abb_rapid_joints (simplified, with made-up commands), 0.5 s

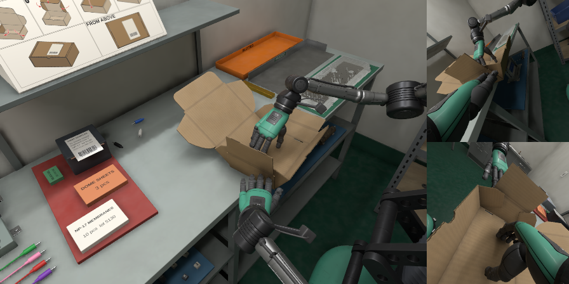R joints 33 22 -33 92 58 -76 -43, 481 -45 817, 1 0 -100, 24 97 1, 68, tips 15 5 124, 21 88 125, 4 88 125, -12 89 121, -28 90 109. L joints 0 51 -13 112 87 -55 -56, 400 182 813, 10 -22 -97, -37 90 -24, 28, tips 55 -104 74, 26 -142 98, 4 -152 104, -18 -145 97, -40 -123 85. Torso joints 270. Base. Camera 242 602 1470, 43 -61 -67, -83 -55 -3
T_ROB_R: MoveAbsJ [33.3,21.7,-33.5,92.4,58.2,-76.0,-43.5], v10, fine, tool0;
T_ROB_R: g_MoveTo 68.0;
T_ROB_R: Set_thumb [15.1,5.1,124.0];
T_ROB_R: Set_index [21.5,87.9,125.0];
T_ROB_R: Set_middle [4.2,88.4,125.0];
T_ROB_R: Set_ring [-12.1,88.8,121.2];
T_ROB_R: Set_little [-27.9,90.4,108.8];
T_ROB_L: MoveAbsJ [0.5,50.9,-12.9,112.0,86.9,-54.5,-55.8], v10, fine, tool0;
T_ROB_L: g_MoveTo 28.1;
T_ROB_L: Set_thumb [55.2,-103.8,74.3];
T_ROB_L: Set_index [26.3,-141.7,98.4];
T_ROB_L: Set_middle [4.3,-152.2,103.5];
T_ROB_L: Set_ring [-18.0,-144.7,97.4];
T_ROB_L: Set_little [-40.1,-122.8,85.0];
Set_torso [269.8];
Set_base [0.0,0.0,0.0];

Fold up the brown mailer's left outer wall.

T_ROB_R: MoveAbsJ [33.1,21.5,-34.0,91.1,58.0,-75.9,-44.1], v20, fine, tool0;
T_ROB_R: g_MoveTo 69.1;
T_ROB_R: Set_thumb [15.2,5.4,123.9];
T_ROB_R: Set_index [21.6,88.0,125.7];
T_ROB_R: Set_middle [4.7,90.4,126.6];
T_ROB_R: Set_ring [-12.1,88.7,121.2];
T_ROB_L: MoveAbsJ [4.8,50.0,-14.7,108.5,89.2,-58.5,-59.5], v40, fine, tool0;
T_ROB_L: g_MoveTo 30.5;
T_ROB_L: Set_thumb [55.2,-103.8,74.4];
T_ROB_L: Set_index [26.8,-144.0,95.5];
T_ROB_L: Set_middle [4.4,-154.2,100.5];
T_ROB_L: Set_ring [-18.1,-145.0,97.3];
T_ROB_L: Set_little [-40.4,-122.8,85.0];
Set_base [0.0,-0.1,0.0];
